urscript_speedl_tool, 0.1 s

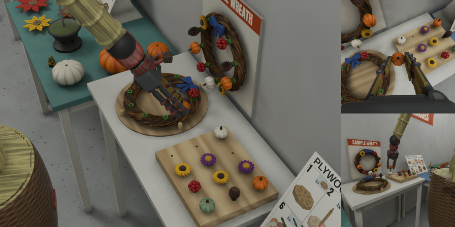R -9 1027 1114, 57 82 -1, 0 -1 -100, 41. Base. Camera 1151, -2 69 72, 100 3 0

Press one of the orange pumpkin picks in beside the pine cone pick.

speedl(in_tool([-0.080, -0.156, -0.061, 0.33, -0.01, -0.53]), a=5)
rq_move(195)
set_base([0.000, 0.000, 0.00])
